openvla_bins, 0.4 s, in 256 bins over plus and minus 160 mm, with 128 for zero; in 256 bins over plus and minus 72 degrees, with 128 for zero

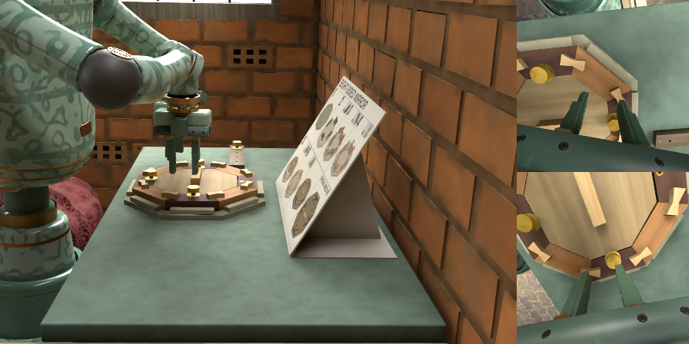R -154 -9 1266, -2 96 29, 100 4 -8, 36. L -199 -52 1447, -2 96 29, 29 -27 92, 42. Base. Camera 1284, 2 -96 -29

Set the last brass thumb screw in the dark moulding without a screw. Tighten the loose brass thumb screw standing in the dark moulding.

101 119 158 128 117 124 83 160 110 190 129 102 120 97 128 128 128
